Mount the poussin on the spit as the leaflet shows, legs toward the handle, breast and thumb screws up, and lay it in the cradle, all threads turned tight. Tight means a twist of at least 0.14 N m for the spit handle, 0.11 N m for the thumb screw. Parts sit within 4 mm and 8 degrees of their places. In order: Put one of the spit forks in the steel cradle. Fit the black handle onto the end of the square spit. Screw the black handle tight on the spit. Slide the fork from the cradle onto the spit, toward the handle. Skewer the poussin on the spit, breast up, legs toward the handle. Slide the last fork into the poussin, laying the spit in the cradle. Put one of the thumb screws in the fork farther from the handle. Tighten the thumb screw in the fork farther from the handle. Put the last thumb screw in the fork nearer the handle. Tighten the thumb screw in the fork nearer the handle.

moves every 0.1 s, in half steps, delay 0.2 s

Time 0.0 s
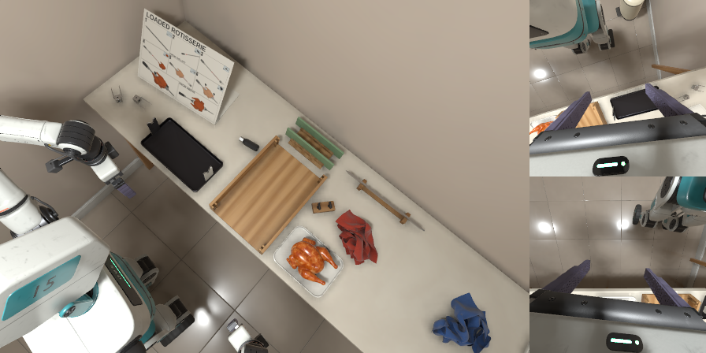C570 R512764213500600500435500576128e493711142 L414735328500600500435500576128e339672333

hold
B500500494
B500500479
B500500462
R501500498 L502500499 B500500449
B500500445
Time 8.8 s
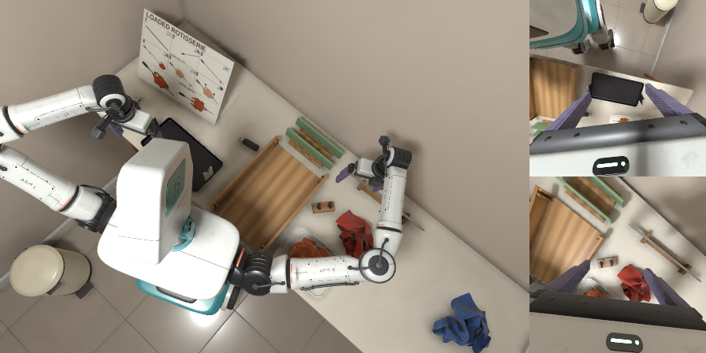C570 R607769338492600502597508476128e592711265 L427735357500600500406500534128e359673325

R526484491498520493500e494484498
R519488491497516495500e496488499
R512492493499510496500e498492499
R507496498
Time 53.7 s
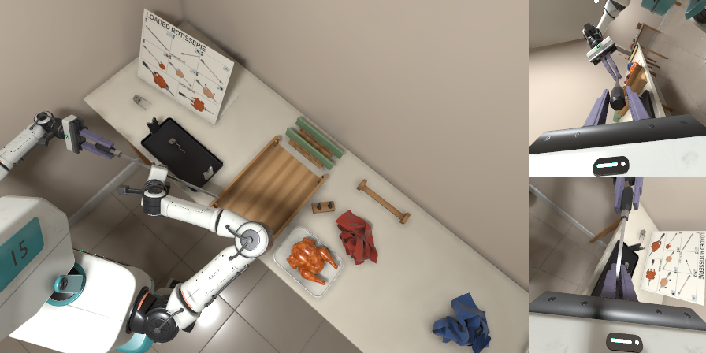C570 R429772349476574563531445577007e513704280 L391772364591496460482586452039e299761324

L500500500466500515500
L500500500440502527500
L500500500417504536500e498480508
L500498500403504541500
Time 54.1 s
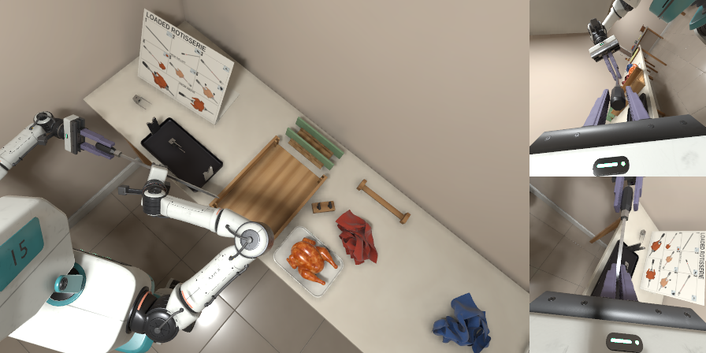C570 R429772349476574563531445577007e513704280 L391772364592497460476574438039e299760324

L500498500400504542500
L500500500400504542500
L500502500400504544500e498480506
L500500500398504543500
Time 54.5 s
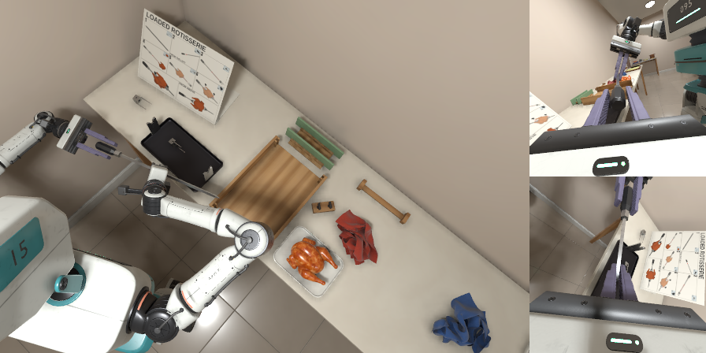C570 R429772349476574563531445577007e513704280 L391772364591496460460505409039e298757325

L500498500398504543500
L500500500400504544500e498478506
L500500500400504544500
L500500500400504544500
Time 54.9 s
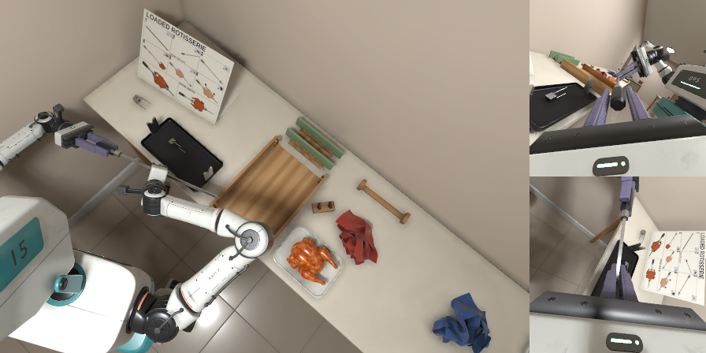C570 R429772349476574563531445577007e513704280 L391772364591496460469428437039e298753326

L500500500400504542500
L500500500400504542500e501478504
L501500498398504543500
L501498498398504543500
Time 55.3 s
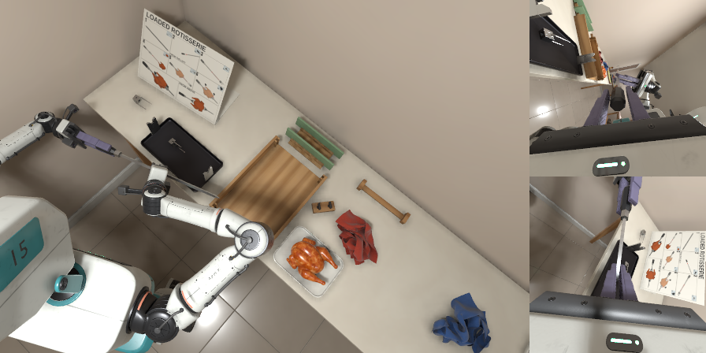C570 R429772349476574563531445577007e513704280 L391772364592496460499400507039e299749328

L498500499400504544500
L499500502400504544500e507478510
L500500500400504544500
L500500500400504542500
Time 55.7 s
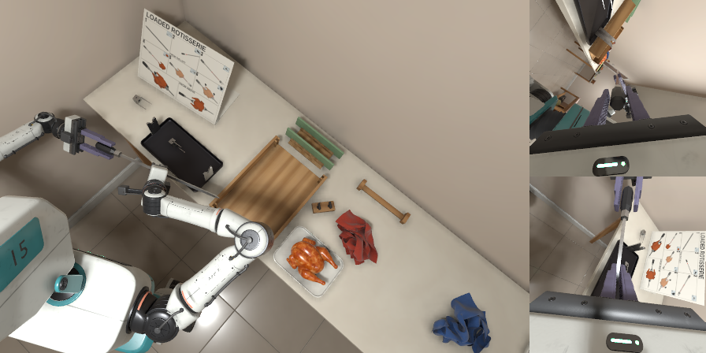C570 R429772349476574563531445577007e513704280 L391772364592496460529438573039e299745329

L500500500400504542500
L500498500398506543500
L501500498398506543500e512478510
L500500500400504542500
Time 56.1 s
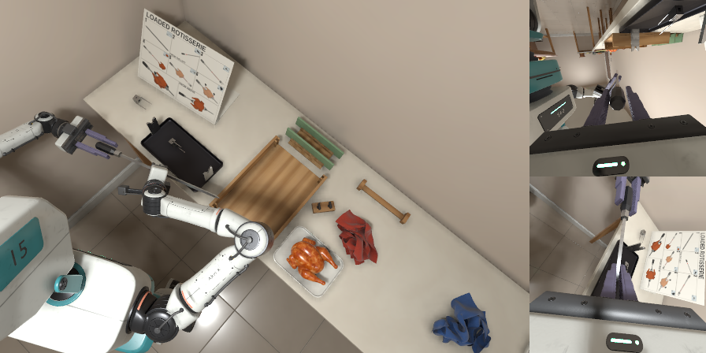C570 R429772349476574563531445577007e513704280 L391772364592496461539517590039e300741330

L500500500400504542500
L501500498410504539500
L501500498429504531500e503496503
L500500500455502520461
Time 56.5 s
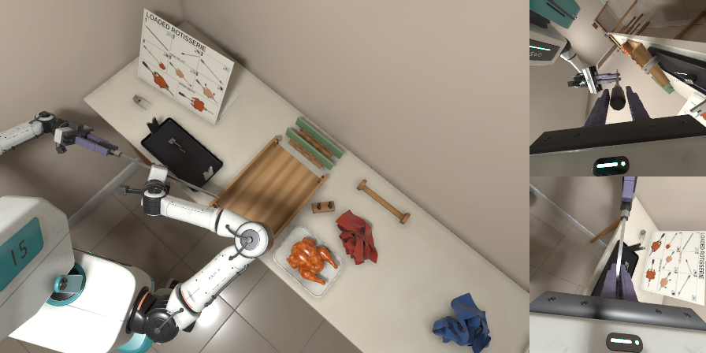C570 R429772349476574563531445577007e513704280 L391772364592496460524584548039e302737332

L500500500479500508500
hold
L500500500
hold
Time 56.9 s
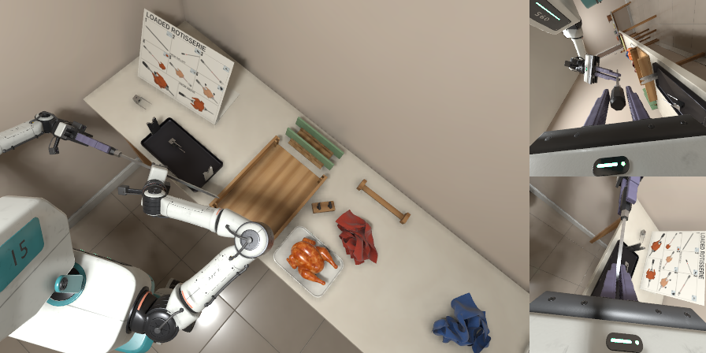C570 R429772349476574563531445577007e513704280 L391772364592496461513597521039e302736332

hold
L500500500514500496500
L500500500535500485500
L500500500562498474500
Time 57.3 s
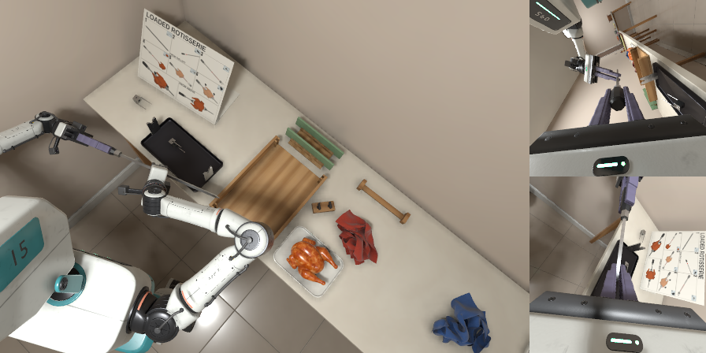C570 R429772349476574563531445577007e513704280 L391772364592496460514596523027e302736332

L498500499585496464500
L501500498597496459500
L500500500600496458500
L500502500601496458500e497514497
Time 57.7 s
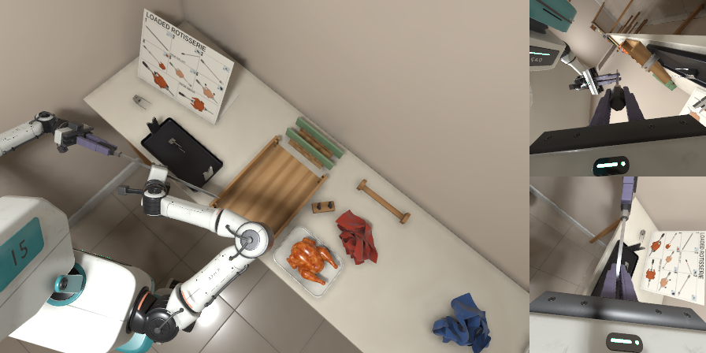C570 R429772349476574563531445577007e513704280 L391772364592496460532567567027e301739331

L500502500601496458500
L500502500601496458500
L500500500601496458500
L500500500601494458500e493512494
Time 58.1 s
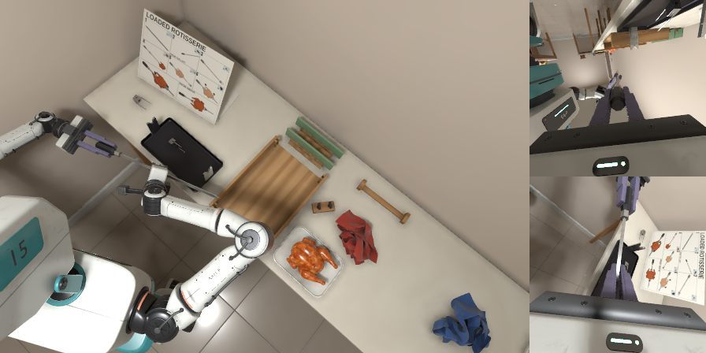C570 R429772349476574563531445577007e513704280 L392772364592496460539490591027e300743330

L500500500601494458500
L500500500601494458500
L500502500601496458500
L500502500602496457500
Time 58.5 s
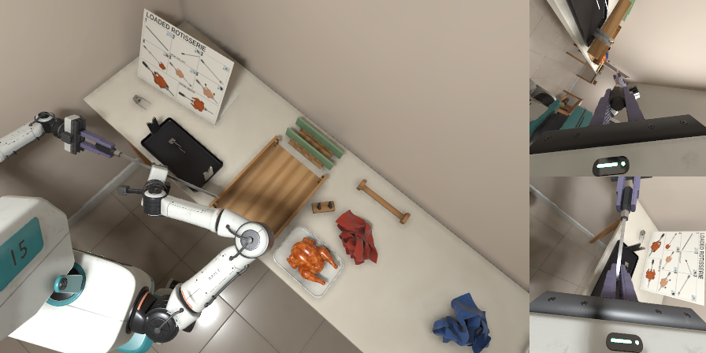C570 R429772349476574563531445577007e513704280 L392772364592496460520419555027e299747328

L500502500600494456500e497512495
L500500500600494458500
L500498500601494458500
L500500500602496457500
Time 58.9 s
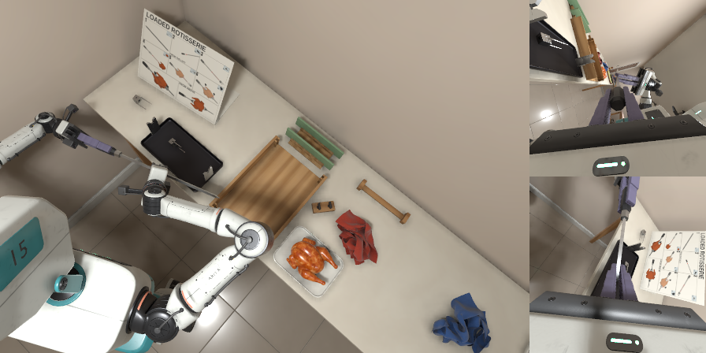C570 R429772349476574562531445577007e513704280 L392772364591495460488402483027e299751327

L500500500602496457500
L500500500600494456500e498514493
L500500500600496456500
L500500500602496457500
